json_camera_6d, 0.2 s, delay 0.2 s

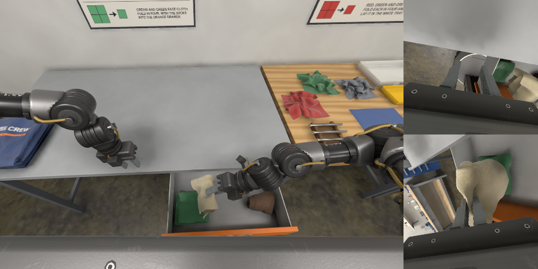R 32 203 601, -72 43 54, 69 39 61, 10. L -264 113 638, 14 57 81, 99 -12 -8, 39. Base. Head 0 54. Camera 1486, 0 -58 -81
{"right": {"position": [0.032, 0.203, 0.601], "rotation": [-0.050, -0.812, 0.582, 0.690, 0.393, 0.607], "gripper": 0.010}, "left": {"position": [-0.264, 0.113, 0.638], "rotation": [-0.051, -0.810, 0.585, 0.989, -0.124, -0.085], "gripper": 0.039}, "base": [0.000, 0.000, 0.000], "head": [0.001, 0.950]}

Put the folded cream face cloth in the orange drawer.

{"right": {"position": [0.042, 0.217, 0.622], "rotation": [-0.049, -0.812, 0.582, 0.688, 0.395, 0.609], "gripper": 0.006}, "left": {"position": [-0.265, 0.112, 0.638], "rotation": [-0.051, -0.810, 0.585, 0.989, -0.124, -0.085], "gripper": 0.039}, "base": [0.000, 0.000, 0.000], "head": [0.002, 0.949]}
